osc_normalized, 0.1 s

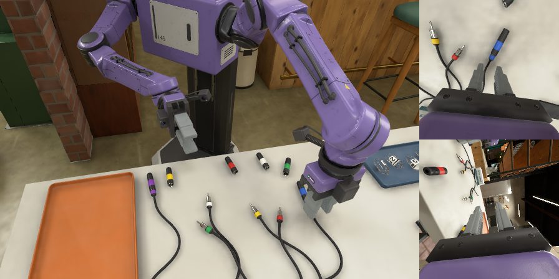R 522 341 89, 59 81 -1, 1 0 100, 32. L 488 631 29, 0 0 -100, -81 59 0, 27. Camera 898 625 524, -63 -39 -67, -54 84 1

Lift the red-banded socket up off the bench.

[0.000, 0.000, 0.000, 0.000, 0.000, 0.000, 0.33, -0.010, -0.132, 0.033, 0.000, 0.000, 0.000, 0.36]
